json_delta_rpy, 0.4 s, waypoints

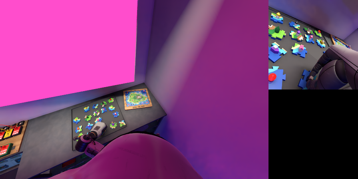R 303 328 33, 4 0 -100, 100 -8 4, 0, tips 20 42 149, 21 71 150, 8 53 89, -14 48 79. Base. Head 9 50. Camera 106 12 868, 64 10 -76, 15 -99 0

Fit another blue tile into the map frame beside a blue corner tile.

{"arm": {"position": {"x": 0.1, "y": 0.1, "z": 2.8}, "thumb": {"thumb_x": 1.0, "thumb_y": 11.0, "thumb_z": -3.0}, "index": {"index_x": 1.5, "index_y": -11.7, "index_z": -2.9}, "middle": {"middle_x": 0.0, "middle_y": -0.7, "middle_z": -7.0}, "ring": {"ring_x": 0.0, "ring_y": 0.0, "ring_z": -6.0}}, "base": {"forward": -0.1, "left": 0.0, "turn_left": 0.0}}
